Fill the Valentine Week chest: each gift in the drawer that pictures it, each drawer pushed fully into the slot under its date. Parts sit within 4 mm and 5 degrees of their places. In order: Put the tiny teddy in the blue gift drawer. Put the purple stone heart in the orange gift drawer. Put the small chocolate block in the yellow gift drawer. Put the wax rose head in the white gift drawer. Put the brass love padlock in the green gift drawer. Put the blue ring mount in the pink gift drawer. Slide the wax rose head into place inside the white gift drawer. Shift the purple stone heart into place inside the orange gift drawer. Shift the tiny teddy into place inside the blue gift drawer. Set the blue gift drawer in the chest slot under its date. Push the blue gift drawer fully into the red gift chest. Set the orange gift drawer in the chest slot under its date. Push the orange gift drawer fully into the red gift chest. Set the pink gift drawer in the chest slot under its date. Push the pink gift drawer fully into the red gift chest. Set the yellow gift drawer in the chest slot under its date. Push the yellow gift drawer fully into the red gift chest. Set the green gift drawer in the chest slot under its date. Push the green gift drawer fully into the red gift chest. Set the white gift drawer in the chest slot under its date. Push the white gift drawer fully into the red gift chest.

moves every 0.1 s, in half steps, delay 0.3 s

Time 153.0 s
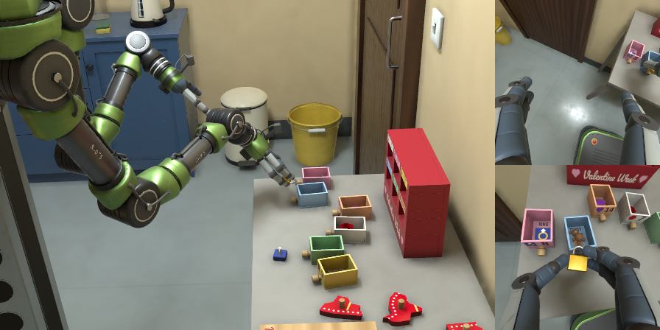C529 R511705601565575484498481402021t500480645i512515645m488521647e424667525 L454674656560577523535500406126t500575645i512426647m488426647e381676594

R537498360499488498500
R537498360499488498500
R536498359500490500500
R537498360500490500500
R535498361500488500500
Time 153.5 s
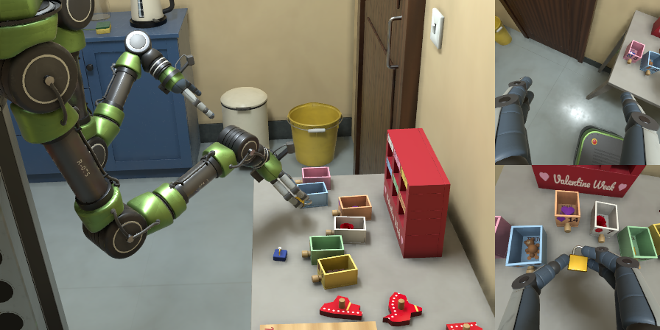C529 R519705572566575490507481402020t500480645i512514645m488521647e418674506 L454674656560577523535500406126t500575645i512426647m488426647e381676594

R533500372500490500500
R527502389499490498500
R521508419
R512512449t500505499i500501501m500490497
R505510475500498500500
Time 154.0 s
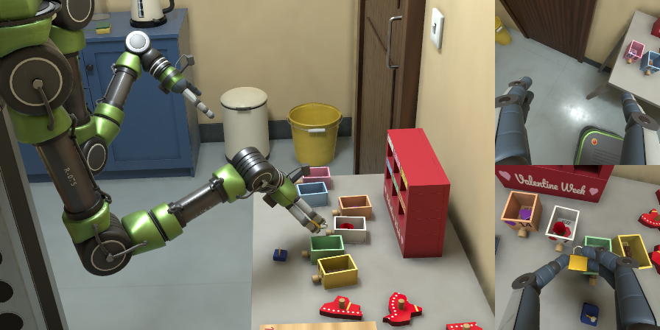C529 R526705547566575495514482403020t500480645i512514645m488521647e413675497 L454674656560577523535500406126t500575645i512426647m488426647e381676594

hold
R499502496t500504499i500501500m500492498
Rt500502499i500503500m500494498
hold
hold
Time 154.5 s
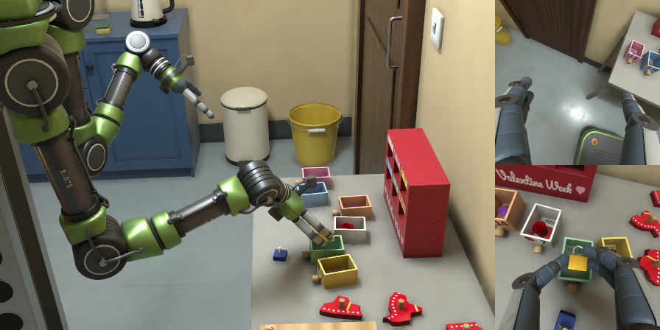C529 R527707541567575497516481403021t500479645i512515645m488520647e413675496 L454674656560577523535500406126t500575645i512426647m488426647e381676594

R498504501
R498508501500498500500m500495499
Rt500501500m500499500
Rt500499500m500501500
Rt500498500i500502500m500502500
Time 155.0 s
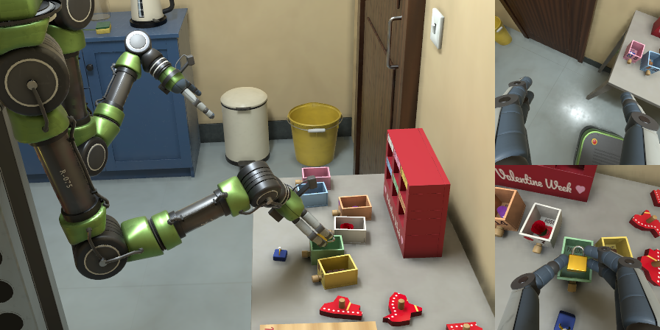C529 R527708541566575497516481403023t500478645i512518645m488520647e413675496 L454674656560577523535500406126t500575645i512426647m488426647e381676594

Rt500497500i500503500m500503500
Rt500497500i500503500
hold
Rt500498500
Rt500498500
